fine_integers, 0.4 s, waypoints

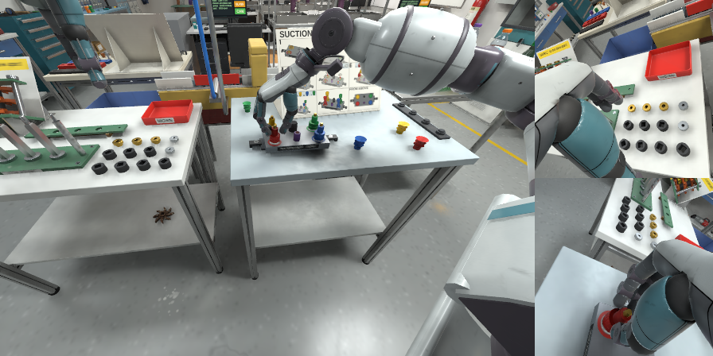R 622 -385 79, 1 -1 -100, 68 74 -1, 21, tips 21 37 153, 34 79 154, 9 79 154. L 768 -45 265, 0 0 -100, -100 0 0, 119, tips 22 14 152, 30 -130 154, 6 -130 154. Base. Camera 239 -51 379, 55 -44 -71, -62 -78 0
62179,-38541,7919,11395,29162,-180,2115,2081,3722,15314,3373,7882,15447,940,7873,15441,76773,-4505,26528,-22209,22214,-9,11900,2153,1355,15194,2991,-12966,15357,582,-13018,15446,0,0,0

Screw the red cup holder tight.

62365,-38497,7888,-758,31400,-151,2091,2086,3754,15274,3373,7889,15445,942,7855,15418,76805,-4511,26495,-22207,22224,-2,11900,2153,1355,15194,2991,-12966,15357,582,-13018,15446,-2,2,2
